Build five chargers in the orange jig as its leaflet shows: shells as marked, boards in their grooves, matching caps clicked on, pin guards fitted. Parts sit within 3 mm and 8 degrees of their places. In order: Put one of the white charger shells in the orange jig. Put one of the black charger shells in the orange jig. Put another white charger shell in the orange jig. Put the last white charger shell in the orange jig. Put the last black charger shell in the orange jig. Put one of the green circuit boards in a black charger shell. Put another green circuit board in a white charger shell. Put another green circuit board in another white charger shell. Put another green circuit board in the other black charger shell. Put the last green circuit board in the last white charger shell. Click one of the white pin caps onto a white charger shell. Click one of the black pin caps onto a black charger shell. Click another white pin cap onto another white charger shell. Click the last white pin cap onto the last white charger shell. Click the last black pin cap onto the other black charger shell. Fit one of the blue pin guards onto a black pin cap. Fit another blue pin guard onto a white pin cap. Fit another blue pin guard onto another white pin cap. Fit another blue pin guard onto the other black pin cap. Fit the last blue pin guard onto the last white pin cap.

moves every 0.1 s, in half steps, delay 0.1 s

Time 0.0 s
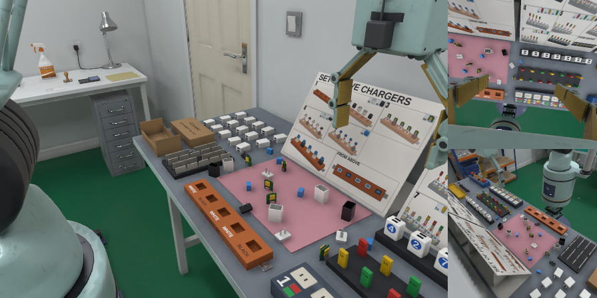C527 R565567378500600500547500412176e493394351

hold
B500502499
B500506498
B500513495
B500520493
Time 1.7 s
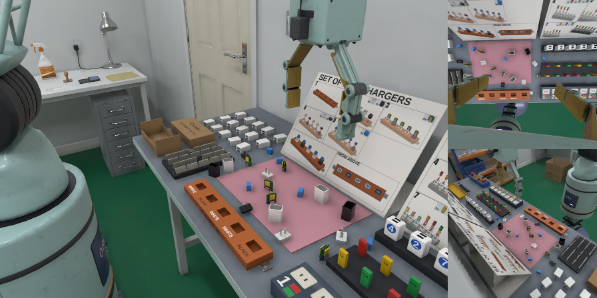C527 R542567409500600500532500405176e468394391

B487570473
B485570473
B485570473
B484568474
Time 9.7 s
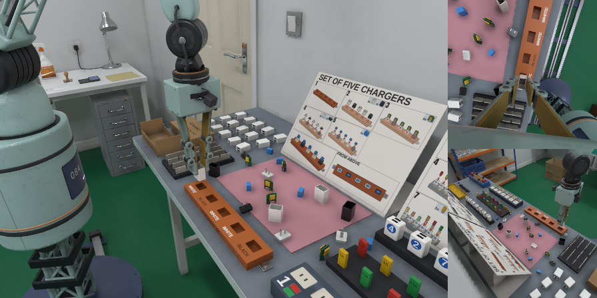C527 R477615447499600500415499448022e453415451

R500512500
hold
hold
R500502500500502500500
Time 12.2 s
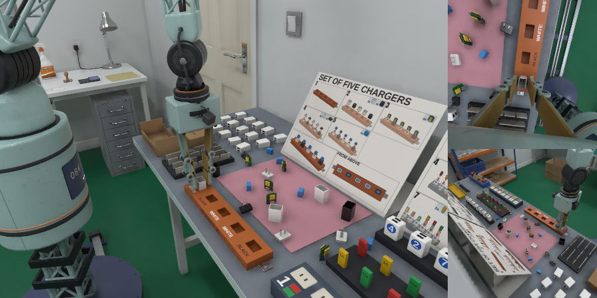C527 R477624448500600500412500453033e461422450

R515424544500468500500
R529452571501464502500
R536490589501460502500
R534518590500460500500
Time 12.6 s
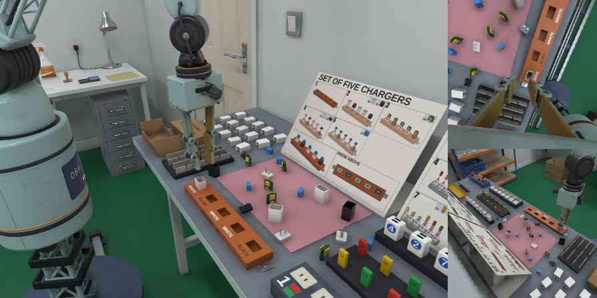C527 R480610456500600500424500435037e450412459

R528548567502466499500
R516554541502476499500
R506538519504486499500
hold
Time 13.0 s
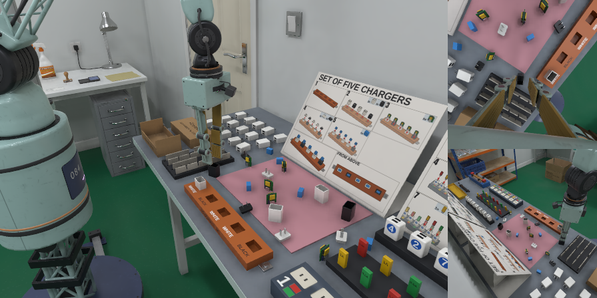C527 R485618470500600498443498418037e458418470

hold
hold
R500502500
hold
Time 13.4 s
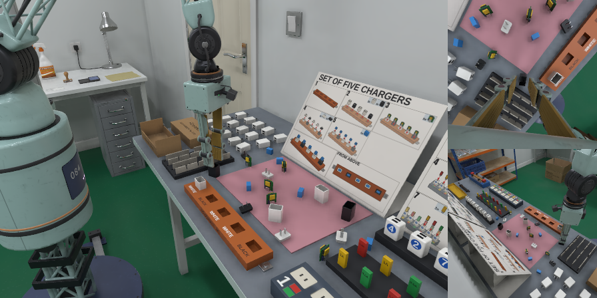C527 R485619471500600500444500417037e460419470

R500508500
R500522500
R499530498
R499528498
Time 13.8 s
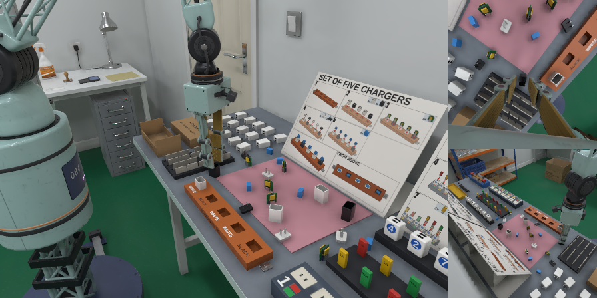C527 R485621471500600500444500417037e462421470

R498518501
hold
R500502500
hold
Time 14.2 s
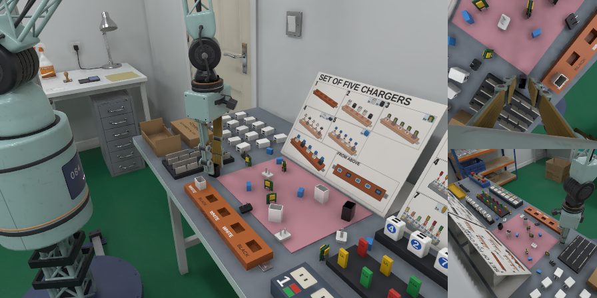C527 R485626471500600500444500417037e465425470

R500500500500500500463
hold
hold
hold
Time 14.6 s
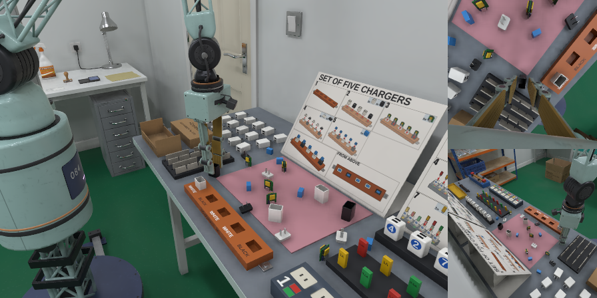C527 R485626471500600500444500417028e465425470

hold
hold
hold
hold
R500464487500510500500
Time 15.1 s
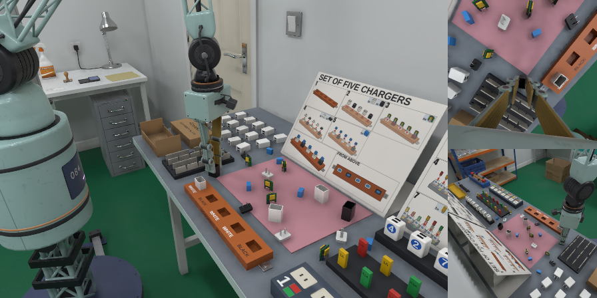C527 R485626471500600500444500417022e465425470

R499430469500518500500
R497424438500526500500
R499448411501530502500
R498468392499530502500
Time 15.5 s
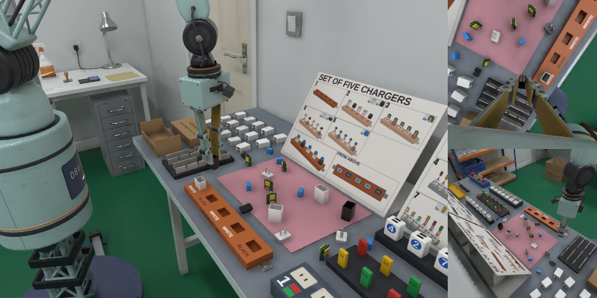C527 R485613462501600500433501426022e455415465

R497480388499530502500
R498504392496532501500
R498524399496530501500
R499544432496524499500
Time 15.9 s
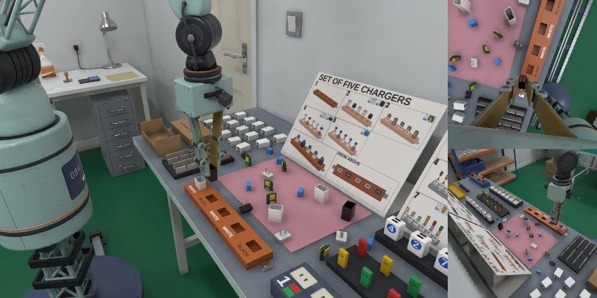C527 R485611439500600502418501443022e450413447

R498552465494518500500
R499536490
hold
hold
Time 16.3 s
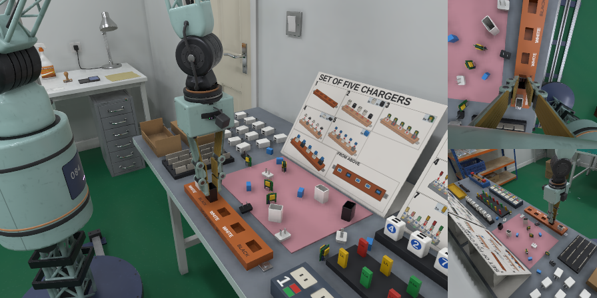C527 R485619432500600500412500452022e457420439

R500500500500500500500
hold
hold
R501504502
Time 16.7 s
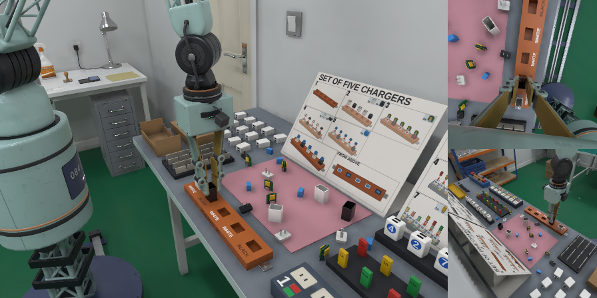C527 R485619432500600500412500452022e457420439

R501506502
R501510502
R500512500
R500508500
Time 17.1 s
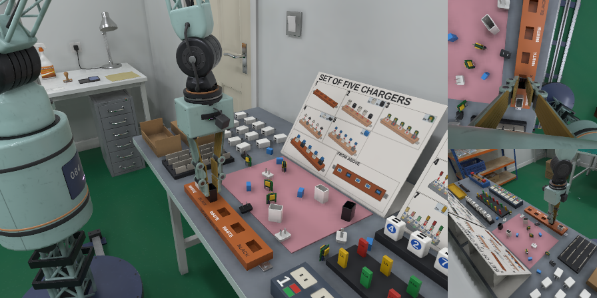C527 R485620432500600500412500452022e458421439

hold
hold
hold
R500512500
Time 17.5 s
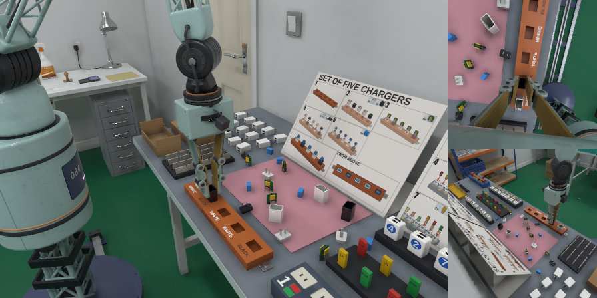C527 R485621432500600500412500452022e459422439

R500520500
R500516500
hold
hold
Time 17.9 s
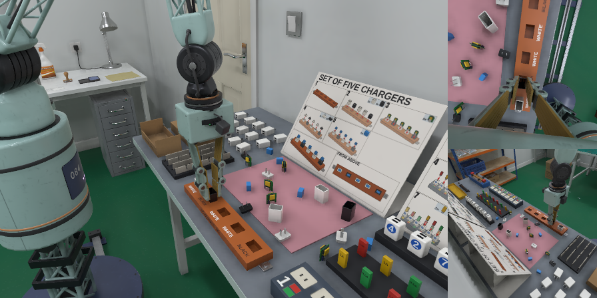C527 R485623432500600500412500452022e461423438

hold
hold
hold
R500502500500500500511
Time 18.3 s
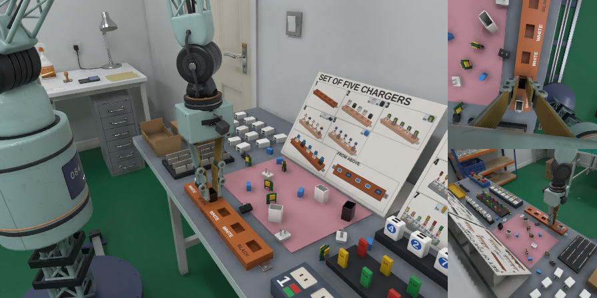C527 R485624432500600500412500452022e461424438

hold
hold
hold
hold
hold
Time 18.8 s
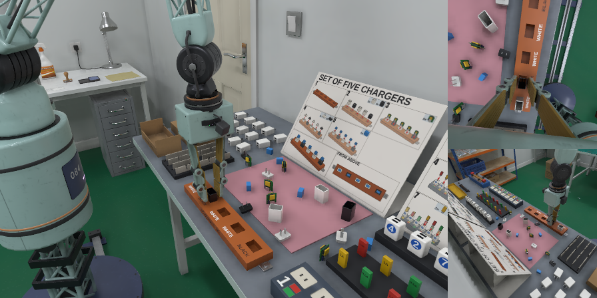C527 R485624432500600500412500452033e461424438

R505462496500490500500
R516426491500478500504
R540412480500470500500
R570432467500464500500
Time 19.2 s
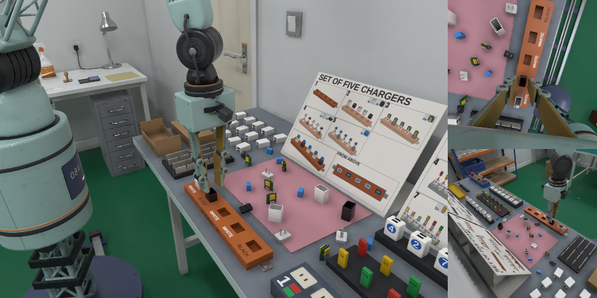C527 R487613431501600500418500443033e455418440

R588456458501462502500
R597474453501462502500
R604490451500462500500
R602498450499462498500
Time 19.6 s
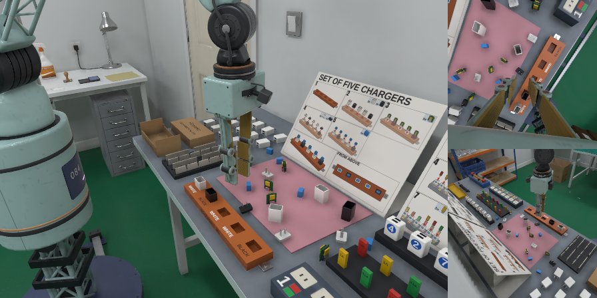C527 R506605422499600500437500423037e451416438

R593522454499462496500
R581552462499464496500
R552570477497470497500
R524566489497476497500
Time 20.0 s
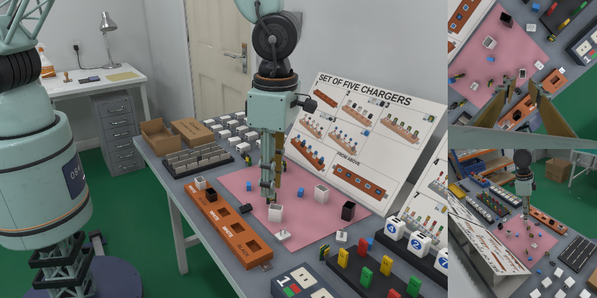C527 R524611414498600501460500408037e462426432

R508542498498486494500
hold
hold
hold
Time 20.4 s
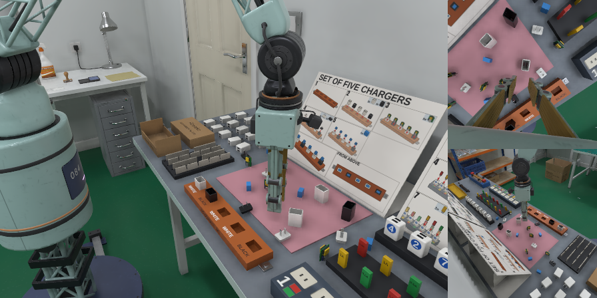C527 R526618413499600500468500405037e468433430

R518480491
R537466483
R546490480
R544528481
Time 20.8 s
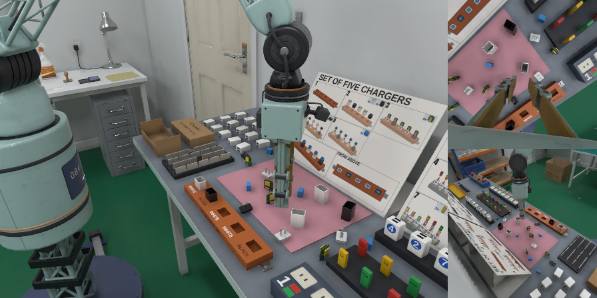C527 R531614411500600500468500405037e467432430

R530532487
R509512495
hold
hold
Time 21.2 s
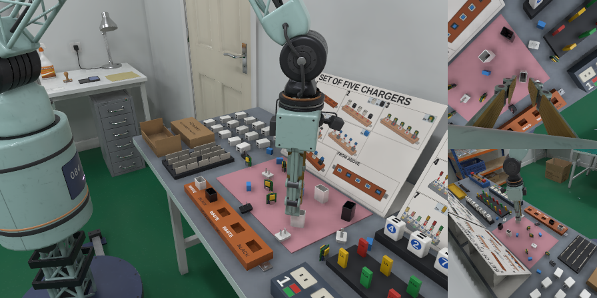C527 R536618409499600500468500405037e471438429

R511500495499498498500
R520498490
R517500493
hold
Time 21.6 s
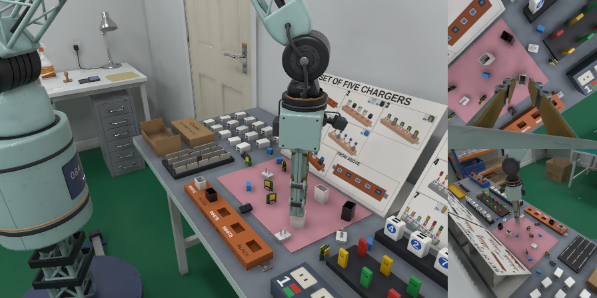C527 R538618408500600500469500405037e472438428

hold
hold
R500514500
R500528500
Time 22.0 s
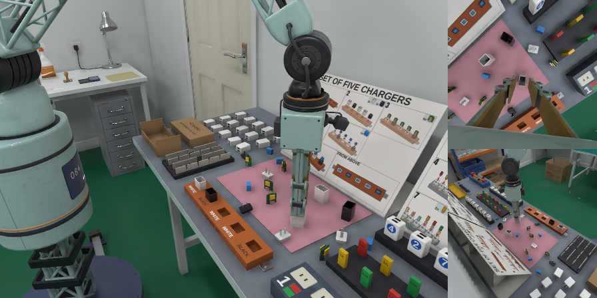C527 R539618408501600500469500405037e472438428

R499534498
R499524498500498500500
R500512500
hold
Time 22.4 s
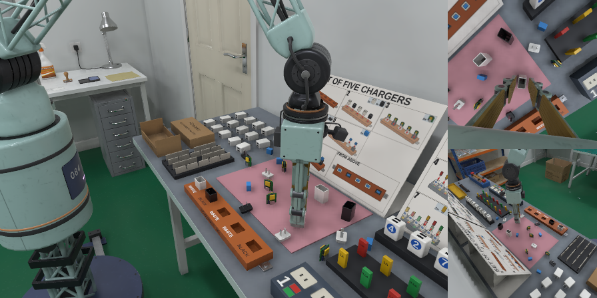C527 R539624407500600500469500405037e475442427

hold
R500498500500500500463
hold
R500500500
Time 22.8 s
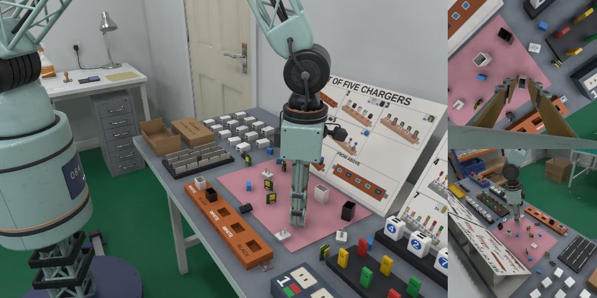C527 R539624408500600500470500405037e475442427

hold
hold
hold
hold
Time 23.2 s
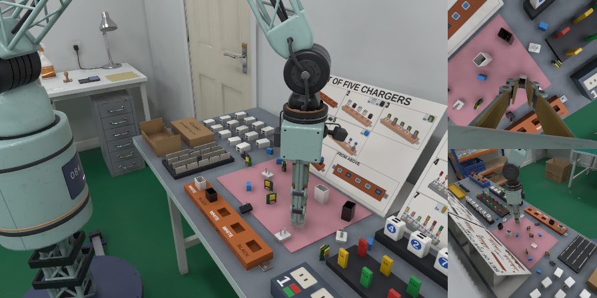C527 R539624408500600500470500405022e475442427

hold
R488464501500512500500
R471432506500524500500
R441422513500532500500
R420444517501536502500
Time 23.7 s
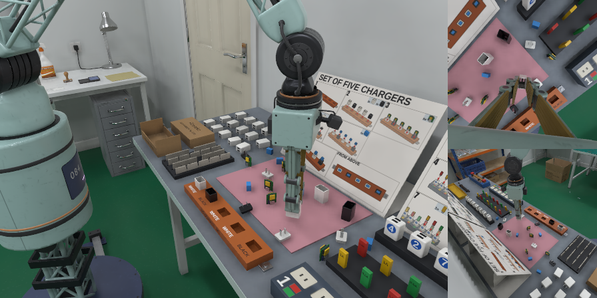C527 R534615408502600500459500409022e470436429

R402462520501538504500
R396472522501538504500
R395482524501540504500
R397488524502540506500
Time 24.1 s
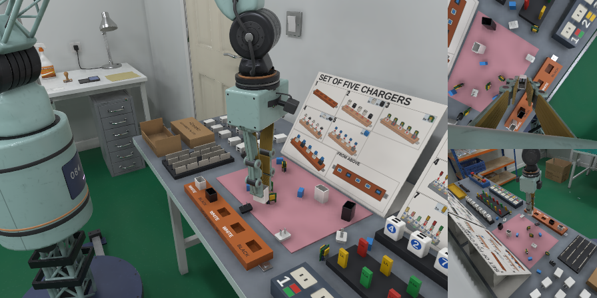C527 R513607412503600499435501424022e457422431

R404516522502538506500
R420548517504536505500
R451564510503530503500
R478560504501522504500
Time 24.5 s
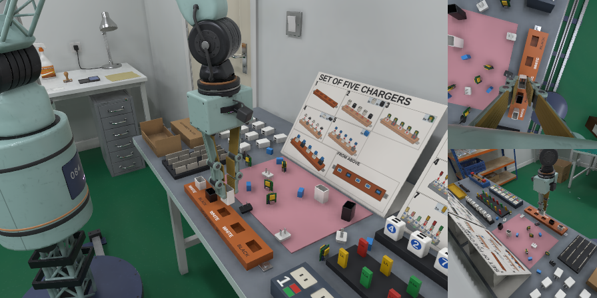C527 R495613416502600500416501446022e452417431

R496538501501512502500
hold
hold
hold
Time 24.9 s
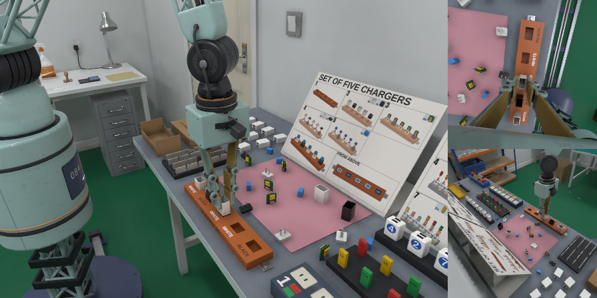C527 R493619417500600500412501452022e457423429

R498502501
R498504501
R500508500
R500512500
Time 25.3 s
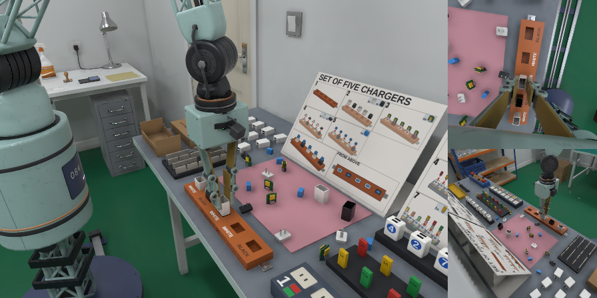C527 R493620417501600500412501452022e457423429

hold
hold
hold
hold
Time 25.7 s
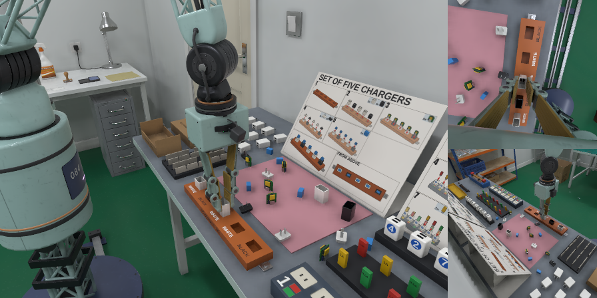C527 R493621417501600500412501452022e458424428

R500512500
R500520500
R500516500
hold
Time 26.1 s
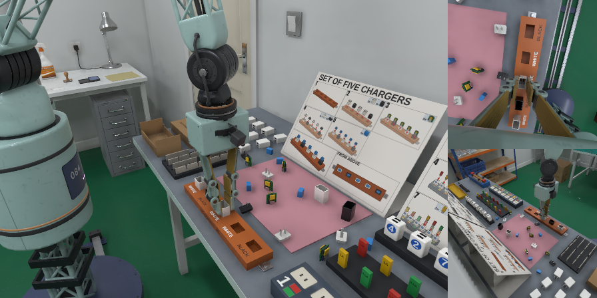C527 R493623417500600500412500452022e460426428

hold
hold
R500502500500500500511
hold
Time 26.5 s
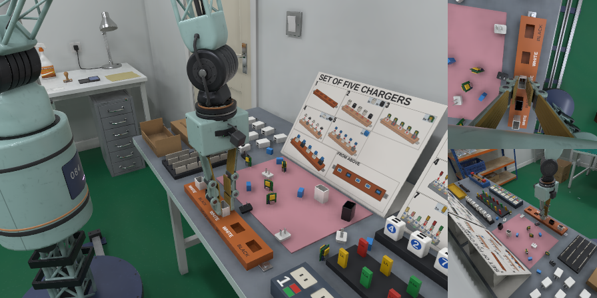C527 R493623417501600500412501452022e460426428

hold
hold
hold
hold
R509462502
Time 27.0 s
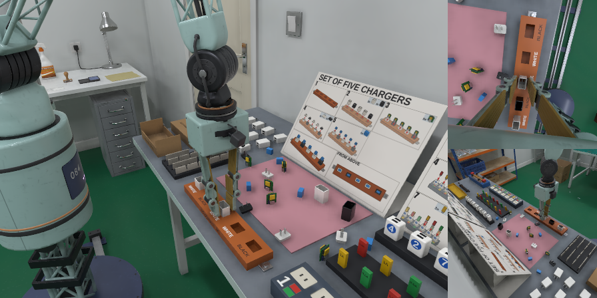C527 R493624417501600500412501452033e460426428

R520428505500500500504
R549422511
R582452518501498502500
R604482522
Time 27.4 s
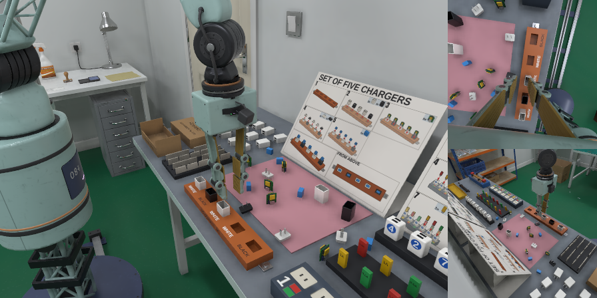C527 R500611418501600500412501452037e454419432

R609502525501498502500
R611514524500498500500
R613516523499498498500
R611514524
